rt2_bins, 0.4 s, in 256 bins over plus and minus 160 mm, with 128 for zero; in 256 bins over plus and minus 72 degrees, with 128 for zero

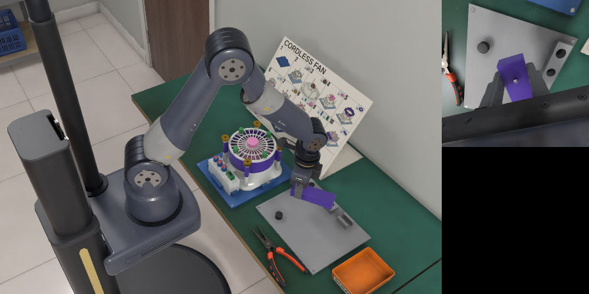R 443 -183 90, 1 0 -100, 85 53 0, 37. Base. Camera -215 -755 1128, 38 58 -72, 84 -55 1

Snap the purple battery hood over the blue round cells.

0 103 161 162 128 128 203 191 128 128 128
